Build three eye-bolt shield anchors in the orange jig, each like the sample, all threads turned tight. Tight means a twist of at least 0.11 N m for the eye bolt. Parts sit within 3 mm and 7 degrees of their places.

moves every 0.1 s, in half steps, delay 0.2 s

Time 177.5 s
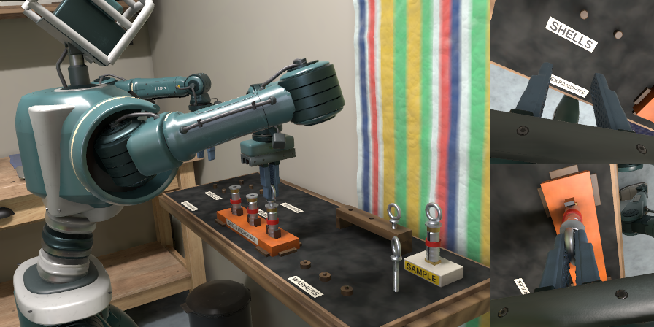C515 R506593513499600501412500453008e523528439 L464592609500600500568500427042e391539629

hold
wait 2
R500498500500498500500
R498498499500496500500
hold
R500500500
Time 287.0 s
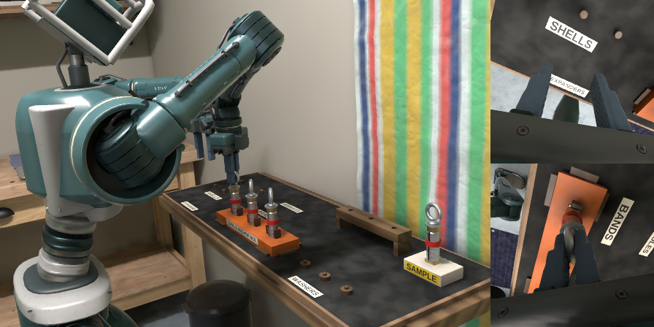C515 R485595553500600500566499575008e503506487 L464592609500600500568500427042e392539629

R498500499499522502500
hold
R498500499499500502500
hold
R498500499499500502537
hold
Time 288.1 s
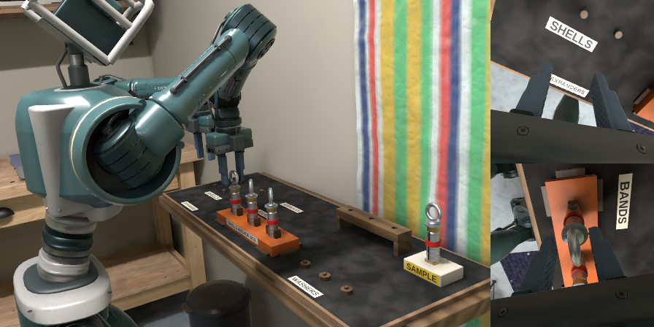C515 R485595553500600500582500557044e502504488 L464592609500600500568500427042e391539629

hold
R500500500500486500500
R500500500500462500500
R500500500501432498500
R502500501501404498500
R502500501500388500500
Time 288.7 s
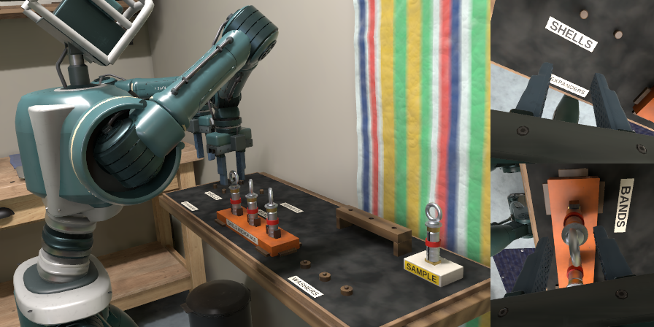C515 R485595553500600500569500572045e504506487 L464592609500600500568500427042e391539629

R503500499500382500500
R501502498500380500500
R500502500500380500500
R500500500500380500500
R502500501501380498500
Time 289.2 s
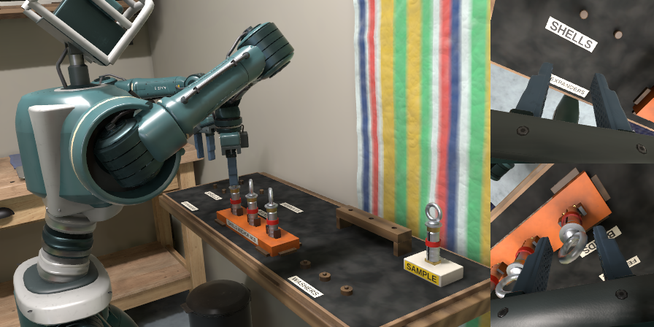C515 R485595552499600500472500596045e510516486 L464592609500600500568500427042e391539629

R500500500501382498500
R500500500500382500500e510522498
R501500498500380500500
R500500500500380500500
R500500500500380500500
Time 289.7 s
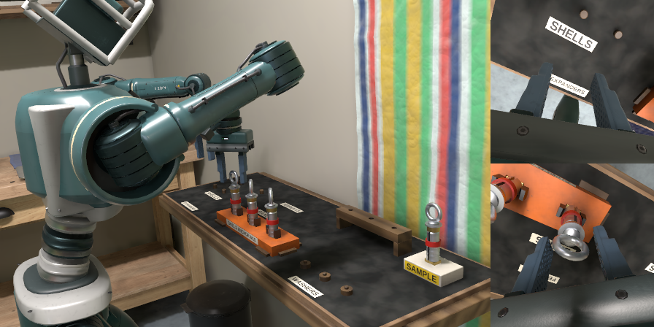C515 R485595553500600500402500517045e514522485 L464592609500600500568500427042e391539629

R502500501500380500500
R502500501500380500500
R500500500500380500500e504514500
R500500500500380500500
R501502498501380498500
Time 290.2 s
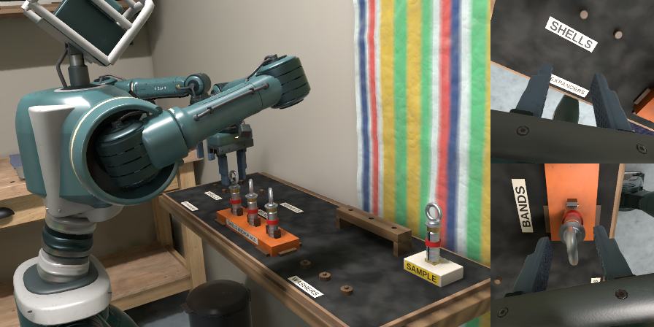C515 R485595553499600500441500419045e516528484 L464592609500600500568500427042e391539629

R500502500501380498500
R500500500498380499500
R500500500498380499500
R500500500500380500500
R501500498500382500500
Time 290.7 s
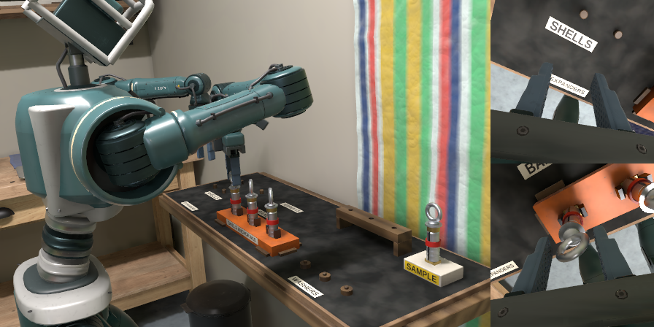C515 R485595553500600500547500412045e517533484 L464592609500600500568500427042e391539629

R500500500500382500500
R500500500498394499500e499502502
R500500500500416500500
R500500500500446500500
R500500500500476500500
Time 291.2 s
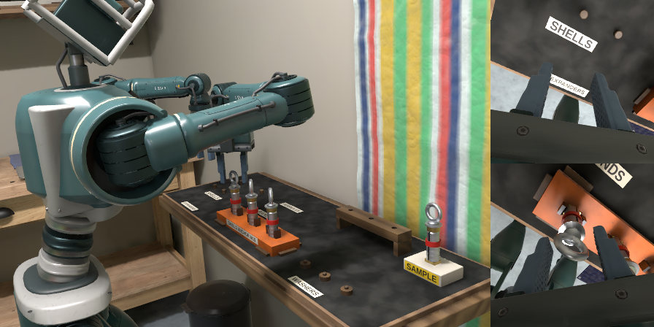C515 R485595553500600500600500495045e518536484 L464592609500600500568500427042e391539629

hold
hold
hold
R500500500500500500462
hold
hold
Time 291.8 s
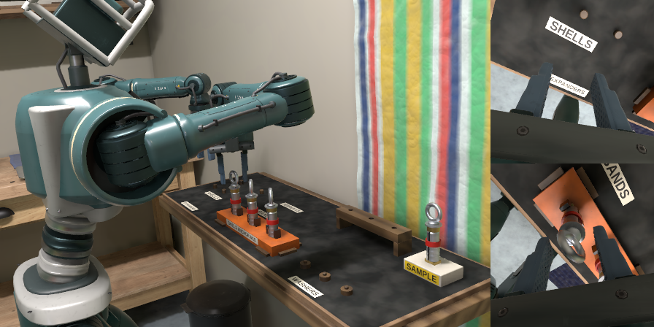C515 R485595553500600500599500512045e518536484 L464592609500600500568500427042e391539629

hold
hold
hold
hold
hold
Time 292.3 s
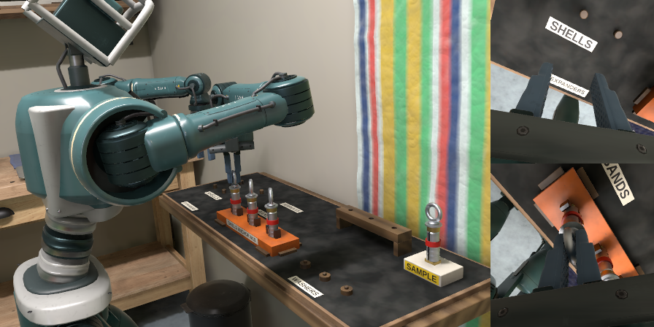C515 R485595553500600500599500512008e518536484 L464592609500600500568500427042e391539629

R500500500500514500500
R500500500500538500500
R500502500500566500500
R500502500500596500500
R500502500500614500500
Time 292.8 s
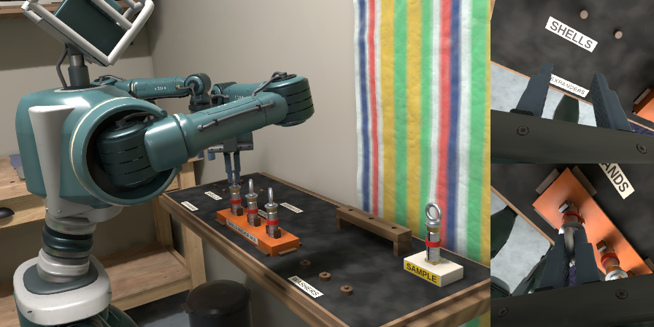C515 R485595553500600500599500485008e518536484 L464592609500600500568500427042e392539629

R500502500500618500500
R500500500500620500500e496480500
R500500500500620500500
R500500500500620500500
R500500500500620500500
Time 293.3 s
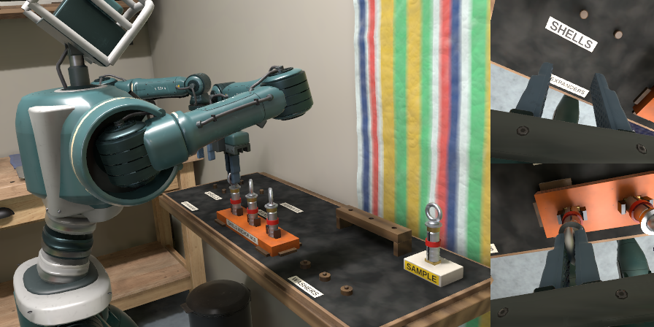C515 R485595553500600500533500406008e517532484 L464592609500600500568500427042e391540629

R500500500502620501500
R500500500500620500500e496480500
R500500500500620500500
R499500502500620500500
R497500501500620500500e491476500
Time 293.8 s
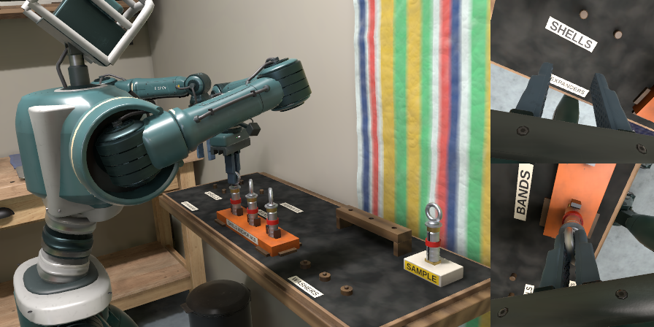C515 R485595553500600500430500428008e516527485 L464592609500600500568500427042e392539629

R497500501500620500500
R498500499500620500500
R500500500502620501500
R498500499502620501500e488472501
R497500501500620500500
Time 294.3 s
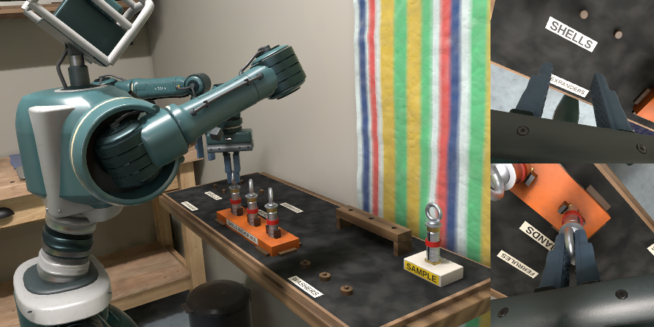C515 R485595553500600500405500531008e514522485 L464592609500600500568500427042e391539629

R497500501500620500500
R497500501499620502500
R497500501501620503500
R497500501502620501500e478466505
R497500501500620500500
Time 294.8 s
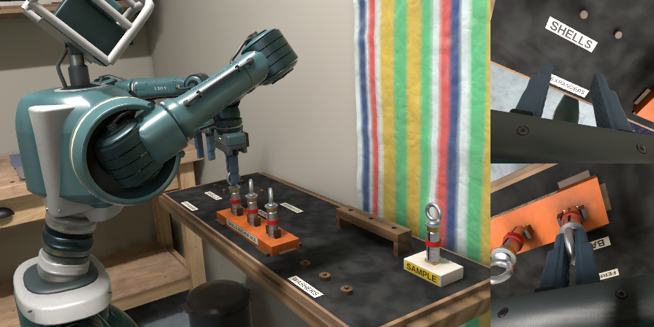C515 R485595553500600500486500599008e509514486 L464592609500600500568500427042e392539629

R497500501499620502500
R497500501501606503500
R498500499501582503500
R498500499499552502500
R498500499499522502500
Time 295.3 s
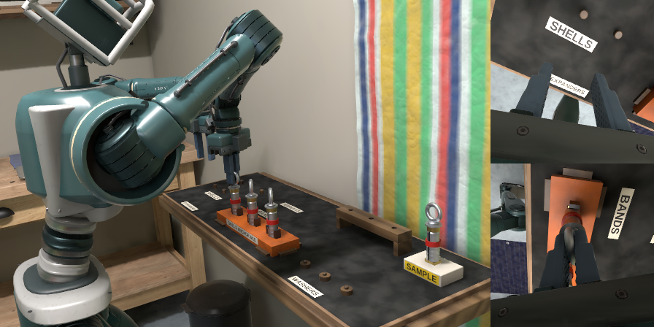C515 R485595553500600500575500566008e503506488 L464592609500600500568500427042e392539629

hold
R498500499499500502500
hold
R498500499500500500537
hold
hold
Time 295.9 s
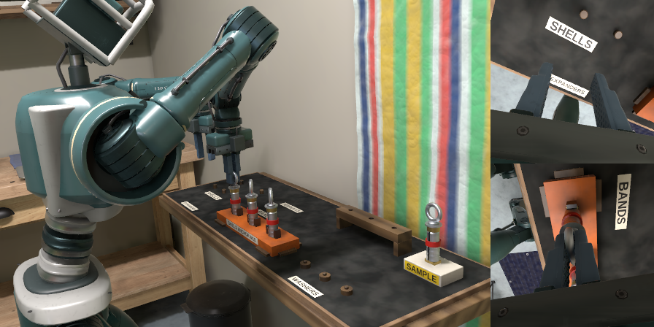C515 R485595553500600500582500558008e502505488 L464592609500600500568500427042e392539629

hold
hold
hold
R500500500499500502500
hold
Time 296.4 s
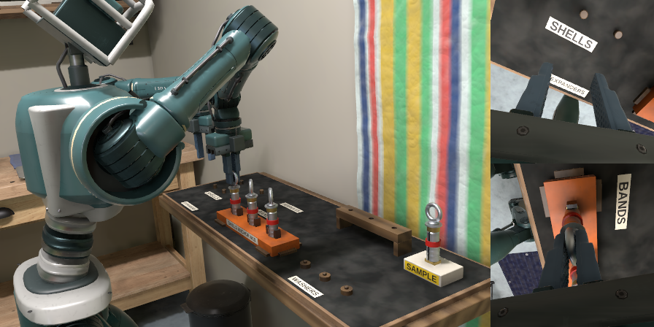C515 R485596553500600500582500558018e502505488 L464592609500600500568500427042e391539629

hold
hold
R500500500500486500500
R500500500500462500500
R500500500500432500500
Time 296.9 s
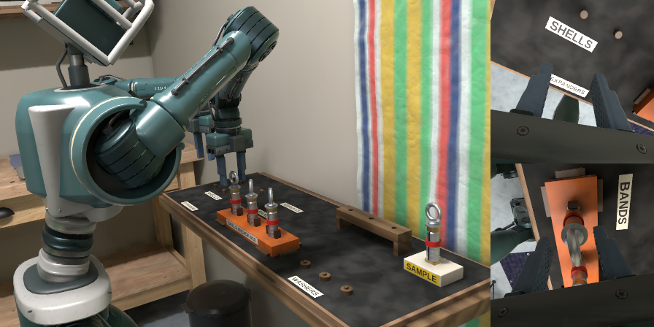C515 R485595553500600500579500561045e503506488 L464592609500600500568500427042e391539629

R502500501501404498500
R502500501501388498500
R501500498500382500500
R501500498500380500500
R502500501500380500500
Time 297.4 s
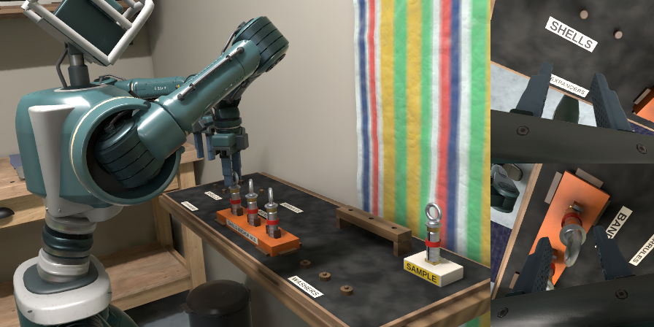C515 R485596553500600500515500599045e509513486 L464592609500600500568500427042e391539629

R502502501500380500500
R502502501501380498500
R500500500501380498500
R500500500500380500500e510520498
R501500498500380500500
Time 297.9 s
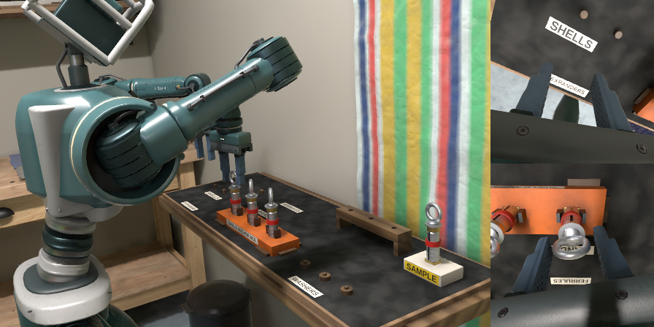C515 R485596553500600500418500557045e513521485 L464592609500600500568500427042e391539629

R501500498500380500500
R500500500500380500500
R502500501500380500500
R500500500500380500500
R500502500501380498500
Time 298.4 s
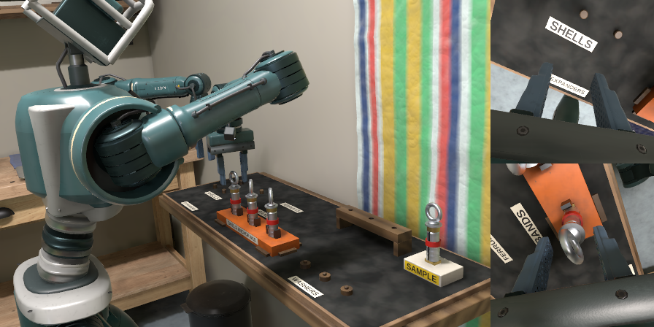C515 R485595553499600500413500452045e516527484 L464592609500600500568500427042e391539629

R500500500501380498500
R500500500498380499500e502512501
R500500500498382499500
R500500500500380500500
R500500500500380500500
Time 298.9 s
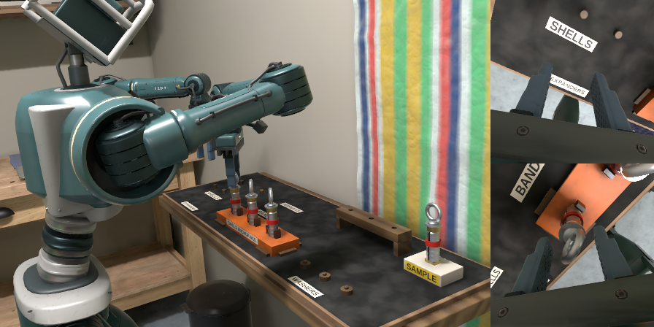C515 R485596553500600500505500400045e517532484 L464592609500600500568500427042e391540629

R500500500500380500500
R500502500498380499500
R500500500500380500500
R500500500500394500500e500502500
R501500498500418500500
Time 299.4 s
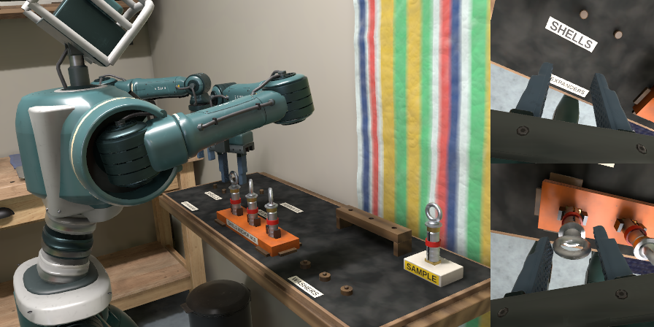C515 R485596553500600500592500460045e518536484 L464592609500600500568500427042e391539629

R500500500500446500500
R500500500500476500500
hold
hold
R500500500500500500462
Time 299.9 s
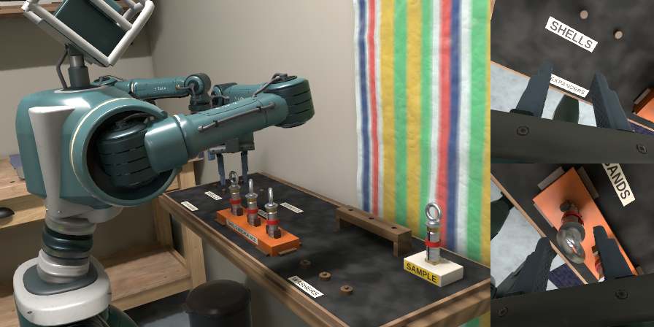C515 R485596553499600500599501513045e518537484 L464592609500600500568500427042e392540629

hold
hold
hold
hold
hold
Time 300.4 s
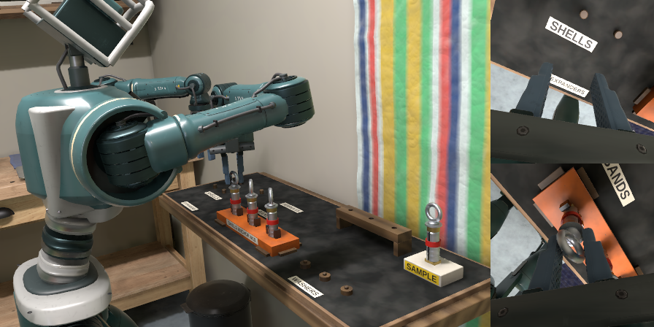C515 R485596553499600500599501513014e518537484 L464592609500600500568500427042e392540629

hold
hold
R500500500500504500500
R500500500500524500500
R500500500500552500500
R500500500500582500500
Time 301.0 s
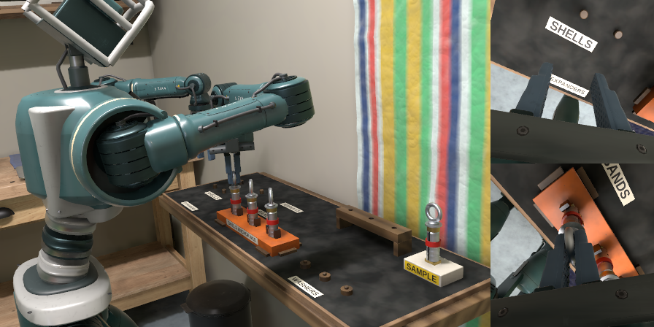C515 R485596553499600500600501506008e518536484 L464592609500600500568500427042e391540629

R500500500500606500500
R500500500500618500500
R500500500500620500500
R500500500500620500500e497484501
R500500500500620500500
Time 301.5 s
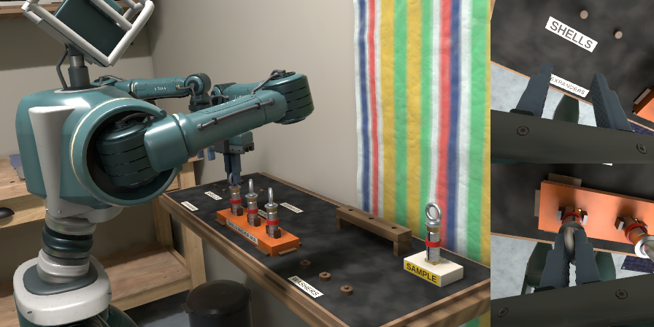C515 R485596553500600500563500422008e518534484 L464592609500600500568500427042e391540629

R500500500500620500500
R500500500500620500500e495482502
R500500500500620500500
R500500500500622500500
R500500500500620500500e493478501
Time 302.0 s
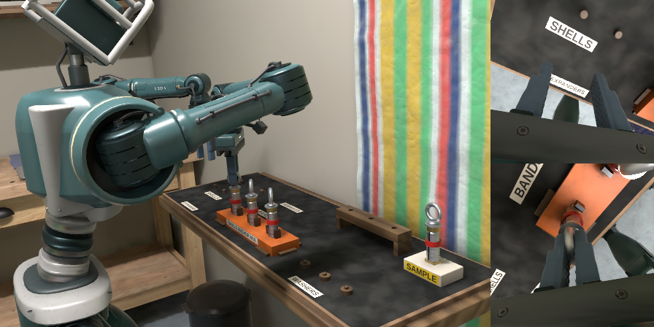C515 R485596553500600500458500409008e517530484 L464592609500600500568500427042e392539629

R499500502500620500500
R497500501500620500500
R498500499500620500500
R498500499500620500500e490476502
R498500499500620500500
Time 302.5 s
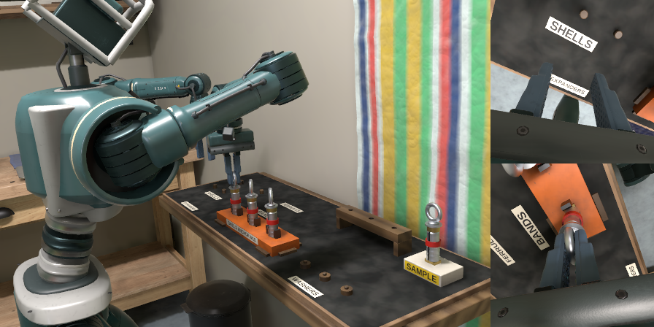C515 R485596553500600500400500498008e515524485 L464592609500600500568500427042e392539629

R497500501500620500500
R497500501502620501500e486470502
R497500501502620501500
R497500501499620502500
R497500501499620502500
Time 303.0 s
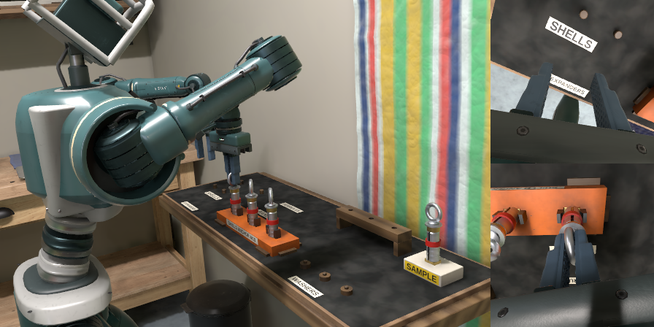C515 R485596552501600500454500589008e511517486 L464592609500600500568500427042e392539629

R497500501501620503500
R497500501502620501500e478466505
R497500501499616502500
R498500499499596502500
R498500499499568502500
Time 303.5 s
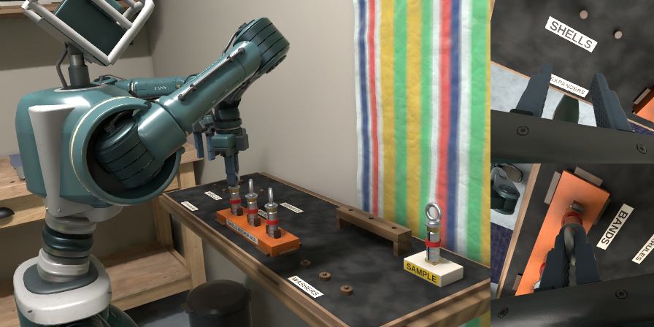C515 R485596553500600500559500581008e505509487 L464592609500600500568500427042e392539629

R498500499500536500500
R498500499500514500500
R498500499499502502500
hold
hold
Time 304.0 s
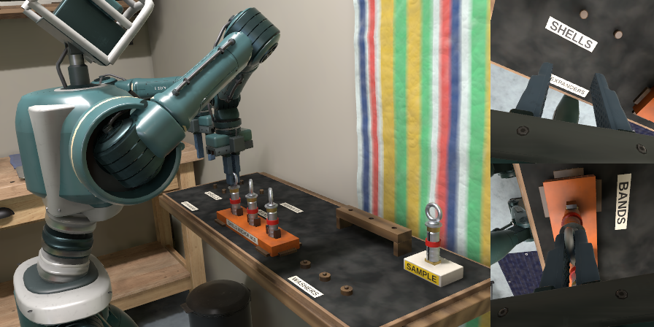C515 R485596553501600500582499558008e503506488 L464592609500600500568500427042e392539629

R498500499499500502537
hold
hold
hold
hold
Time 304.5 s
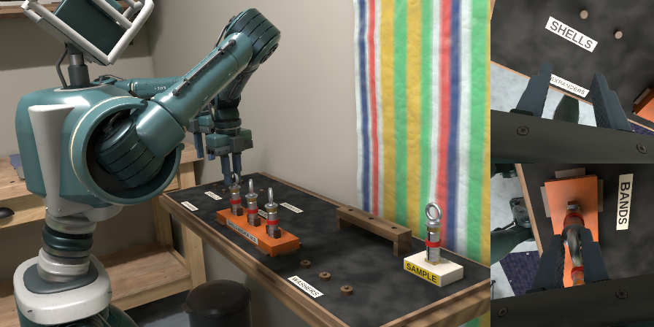C515 R485596553500600500582500558027e503506488 L464592609500600500568500427042e391539629

hold
R500500500500496500500
R500500500500474500500
R502500501500446500500
R502500501502416501500
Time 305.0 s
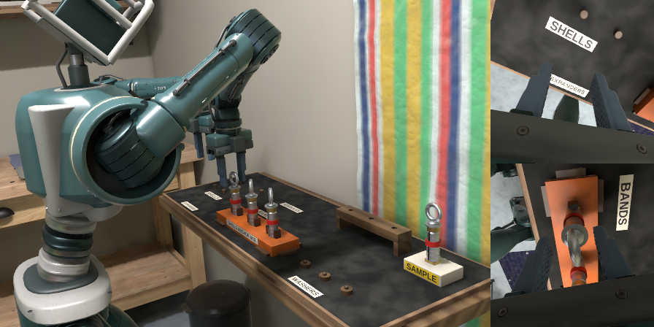C515 R485596553500600499577501564045e504507488 L464592609500600500568500427042e391539629

R503500499502392501500
R500500500501382498500
R500500500501380498500
R500500500500380500500
R501500498500380500500
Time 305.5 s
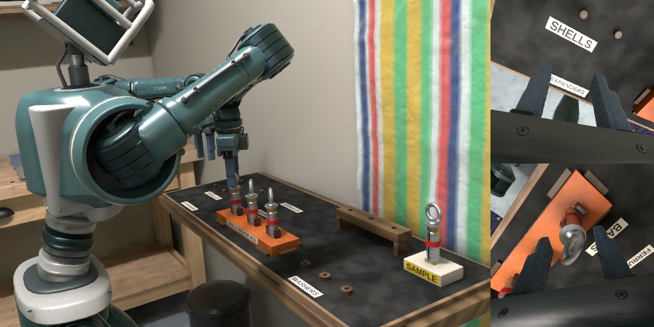C515 R485596553500600500492500600045e510515486 L464592609500600500568500427042e391539629

R503500499501382498500
R500500500501382498500
R500500500500380500500
R500502500498380499500
R502502501500380500500e507520499
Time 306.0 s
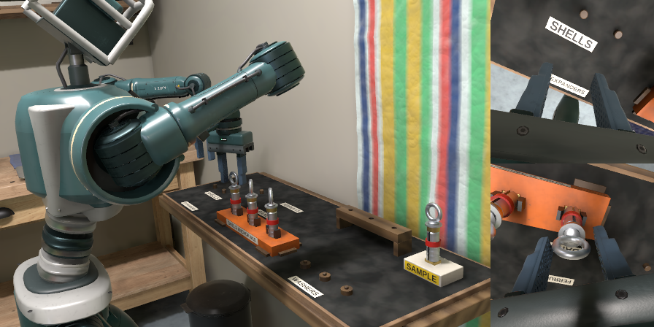C515 R485596553500600500407500537045e514523485 L464592609500600500568500427042e391539629

R500500500500384500500
R501500498500404500500
R500500500500428500500
R500500500500460500500
hold
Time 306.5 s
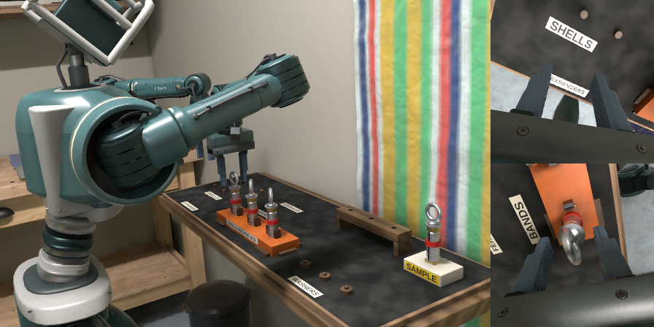C515 R485596552500600500415500447045e516527485 L464592609500600500568500427042e391539629

hold
R500500500500500500462
hold
hold
hold
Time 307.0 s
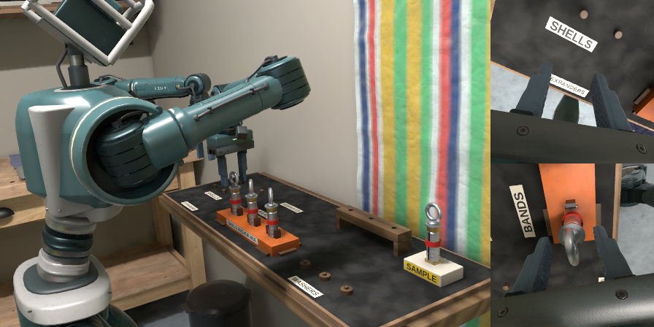C515 R485596552500600500419500441036e516528484 L464592609500600500568500427042e391539629

hold
hold
hold
hold
R500500500500504500500
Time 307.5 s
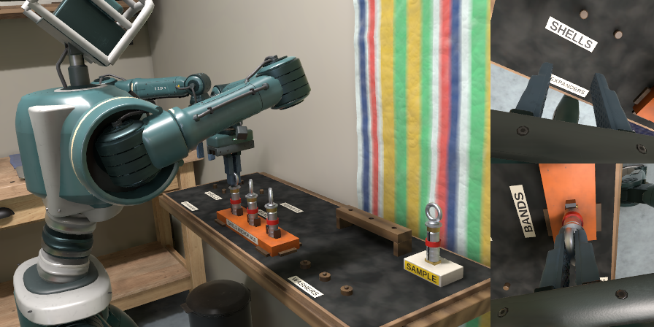C515 R485596552500600500419500442008e516528485 L464592609500600500568500427042e392539629

R499500502500524500500
R499500502500548500500
R499500502500578500500
R500500500500598500500e493480501
R500500500502590501500
R500500500502568501500
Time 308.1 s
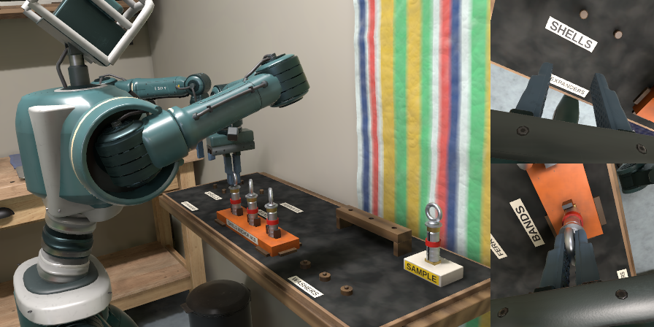C515 R485596553500600499400500491008e515525485 L464592609500600500568500427042e392539629

R500500500500538500500
hold
hold
R498500499500490500500
R500500500500478500500
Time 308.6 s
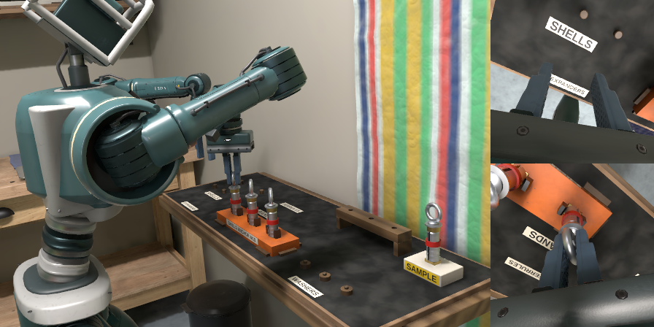C515 R485596553500600500402500521010e514523485 L464592609500600500568500427042e391539629

R500500500499472502500
R500500500500472500500
R500500500500482500500
hold
hold
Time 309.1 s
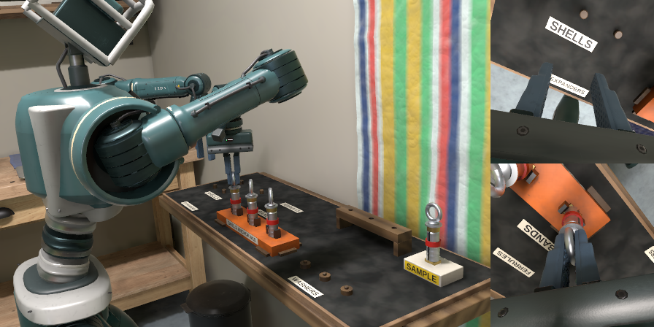C515 R485596553500600500400500500008e515525485 L464592609500600500568500427042e392539629

R500500500500502500518
hold
R500500500500500500500
hold
R500498500
